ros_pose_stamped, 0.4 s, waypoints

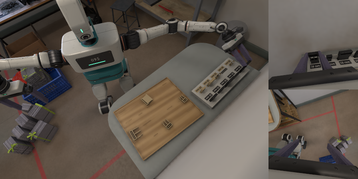R 330 -350 232, 0 0 -100, 0 -100 0, 128. L 333 877 102, 78 39 -49, 45 -89 0, 45. Base. Camera 746 157 833, -50 2 -87, 23 97 -11
right_pose: {position: {x: 0.3300, y: -0.3500, z: 0.2318}, orientation: {x: -1.000, y: 0.000, z: 0.000, w: 0.000}}
right_gripper: {position: 0.1280}
left_pose: {position: {x: 0.3330, y: 0.8772, z: 0.1019}, orientation: {x: -0.840, y: -0.199, z: -0.490, w: 0.119}}
left_gripper: {position: 0.0450}
base: {forward: 0.0000, left: 0.0000, turn_left: 0.000}

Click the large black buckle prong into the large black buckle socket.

left_pose: {position: {x: 0.3327, y: 0.8775, z: 0.0982}, orientation: {x: -0.840, y: -0.199, z: -0.490, w: 0.119}}
left_gripper: {position: 0.0350}
